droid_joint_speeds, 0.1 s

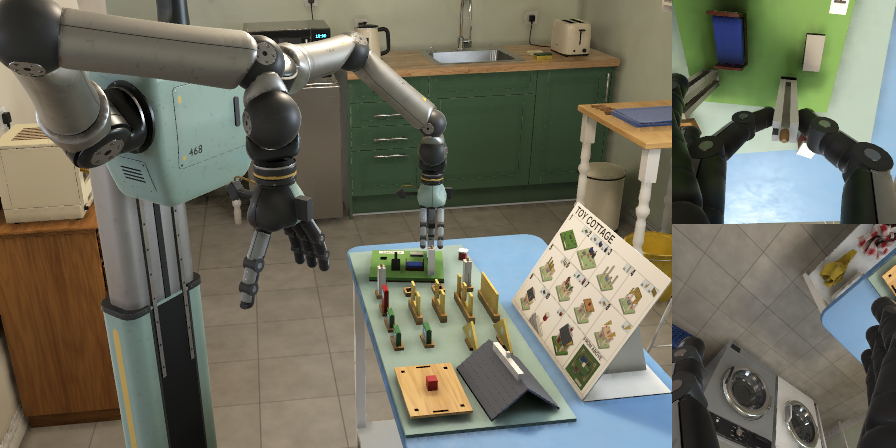R joints 138 40 -130 111 -73 31 62, 496 -252 1242, 0 0 -100, 0 100 0, 126, tips 0 -75 145, 23 74 147, 0 74 147, -23 74 147. L joints 57 98 -101 84 -46 10 19, 250 682 907, 2 -3 -100, -49 87 -4, 12, tips 0 17 144, 23 -78 145, 0 -12 146, -23 -79 145. Torso joints 886. Base. Camera 1114 -978 1722, -54 75 -39, 82 57 -3

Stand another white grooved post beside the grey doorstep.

[0.00, 0.00, 0.00, 0.00, 0.00, 0.00, 0.00, 0.00, 0.000, 0.000, 0.000, 0.000, 0.000, 0.000, 0.000, 0.000, 0.000, 0.000, 0.000, 0.000, -0.02, -0.03, -0.02, -0.03, 0.04, 0.01, 0.01, 1.00, 0.000, 0.000, 0.000, 0.000, 0.000, 0.000, 0.000, 0.000, 0.000, 0.000, 0.000, 0.000, 0.000, 0.000, 0.000, 0.00]
